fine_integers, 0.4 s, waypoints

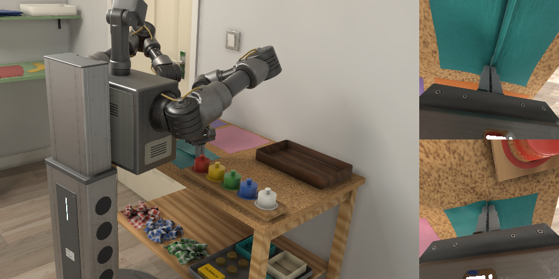R 341 -105 13, 0 0 -100, -99 17 0, 2. L 380 97 14, -1 0 -100, -99 17 1, 2. Base. Camera -838 -1049 687, 74 56 -36, 62 -78 6
34095,-10521,1316,-20240,24008,-27,218,37962,9730,1441,20213,-24013,-72,209,0,0,0

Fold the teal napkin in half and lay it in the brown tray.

34109,-10620,1608,-20274,24012,-5,366,38115,9821,1654,20213,-24009,-64,431,0,0,4
